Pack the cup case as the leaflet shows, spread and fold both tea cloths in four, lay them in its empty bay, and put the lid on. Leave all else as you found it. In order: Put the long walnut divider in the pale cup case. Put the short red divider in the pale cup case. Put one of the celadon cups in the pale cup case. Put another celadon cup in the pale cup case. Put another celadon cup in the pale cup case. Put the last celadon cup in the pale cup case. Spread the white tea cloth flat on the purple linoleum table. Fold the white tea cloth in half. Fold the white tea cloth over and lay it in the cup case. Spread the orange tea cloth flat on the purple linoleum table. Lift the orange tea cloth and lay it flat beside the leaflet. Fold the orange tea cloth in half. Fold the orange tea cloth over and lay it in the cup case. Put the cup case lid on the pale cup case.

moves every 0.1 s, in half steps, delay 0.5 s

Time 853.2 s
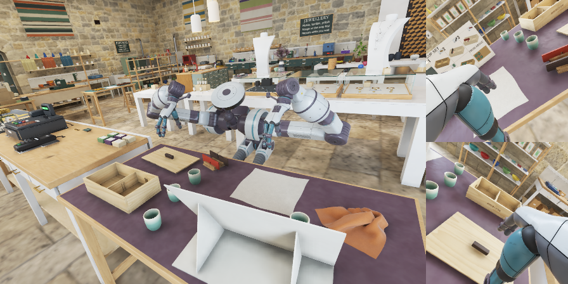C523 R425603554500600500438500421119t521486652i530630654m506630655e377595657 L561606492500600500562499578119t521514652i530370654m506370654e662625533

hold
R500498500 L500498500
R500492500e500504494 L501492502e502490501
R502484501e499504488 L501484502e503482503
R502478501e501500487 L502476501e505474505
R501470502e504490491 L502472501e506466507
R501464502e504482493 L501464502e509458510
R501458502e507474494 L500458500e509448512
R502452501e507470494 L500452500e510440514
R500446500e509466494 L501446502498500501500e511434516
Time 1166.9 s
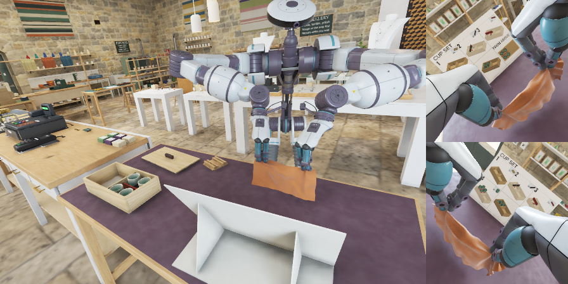C523 R537606446500600499472499404000t520550654i530561654m506560654e458511534 L571606425500600500571500570000t519448652i526435655m506441654e705534462

R424498556500488500500e466518617 L431496573500488500500e414508482
R426496555502486499500e471532620 L431496573502486499500e409508486
R426496555502486499500e476542623 L431496575499486498500e401506488
R424496556500488500500e483538621 L431496575499488498500e400508492
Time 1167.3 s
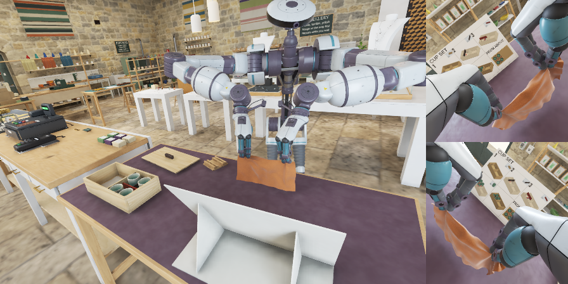C523 R522605458500600500481500402000t519550654i530561654m506560654e447513555 L558605440500600500565500576000t519448652i526435655m506441654e693535458

R424498556500488500500 L431498575499488498500e399508494
R426496555500486500500 L431496573500488500500e396508499
R428498555502486499500 L431498573500488500500e393508504
R426496555502488499500 L431498573500488500500e392508509
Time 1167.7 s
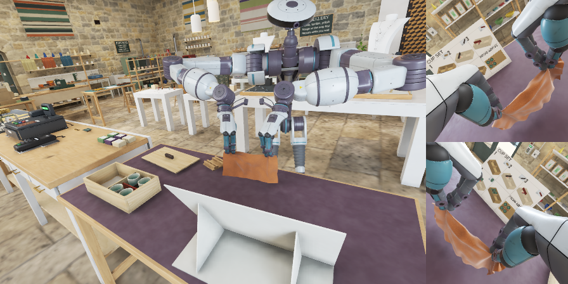C523 R507604469500600500490500400000t519550653i530561654m506560654e440517579 L544604455500600500557500582000t519448652i526435655m506441654e676537454

R431496552499488498500 L434496570500488500500e396508514
R456498535 L458500545499492498500
L484498517
hold
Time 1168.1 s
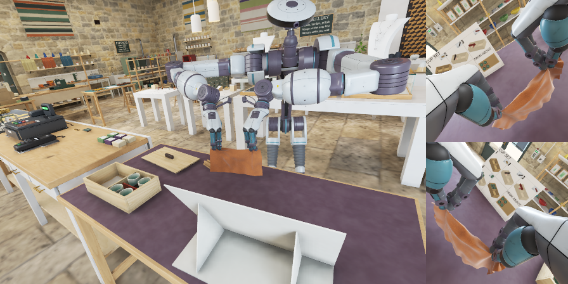C523 R492603481499600500500500400000t519550653i530561654m506560654e438524604 L531603471500600500549500587000t519448652i526436655m506441654e656539454

R505502495502500501500
hold
hold
R497500503 L497500503
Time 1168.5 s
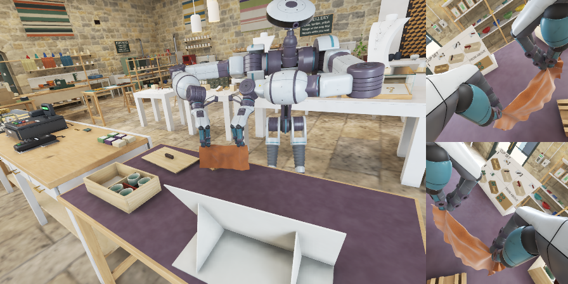C523 R480603490501600499506499400000t519550653i530561654m506560654e440531623 L520603483500600500543500590000t519448652i526436655m506441654e637541456

R496500501
R498500501 L500500500
hold
hold
